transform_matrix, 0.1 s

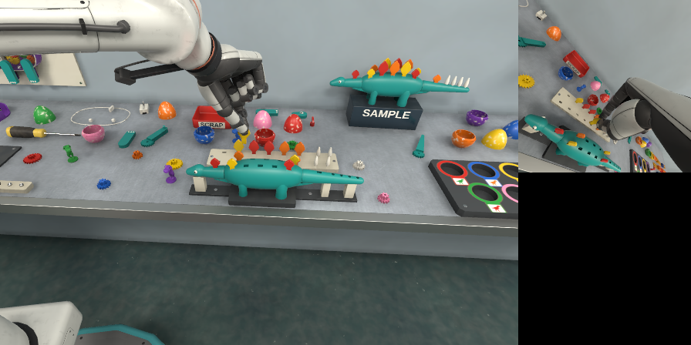R 375 -500 158, 0 -35 -94, 97 -24 9, 0, tips 22 58 176, 23 77 178, 9 64 89, -14 61 80, -31 59 72. Base. Camera -174 -465 491, 75 -10 -65, -12 -99 1
matrix: 0.255 0.967 -0.002 0.375 0.907 -0.240 -0.346 -0.500 -0.335 0.087 -0.938 0.158; gripper: 0.000; thumb: 0.022 0.058 0.176; index: 0.023 0.077 0.178; middle: 0.009 0.064 0.089; ring: -0.014 0.061 0.080; little: -0.031 0.059 0.072
base: 0.000 0.000 0.000

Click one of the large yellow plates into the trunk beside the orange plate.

matrix: 0.255 0.967 -0.012 0.341 0.907 -0.244 -0.344 -0.511 -0.336 0.077 -0.939 0.153; thumb: 0.028 0.102 0.153; index: 0.032 0.034 0.153; ring: -0.014 0.061 0.079
